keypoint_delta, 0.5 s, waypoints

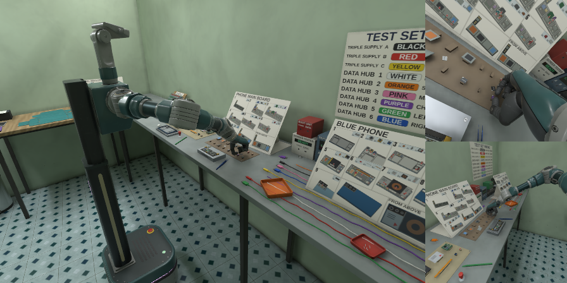R 109 552 1113, 2 100 5, 82 -5 57, 0, tips 18 36 107, 19 58 108, 7 44 74, -10 40 66, -21 39 59. Base. Camera 565, -2 39 92, 100 5 0

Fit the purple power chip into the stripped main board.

R498507502t500500500i500500500m500500500r500500500l500500500 B500500500
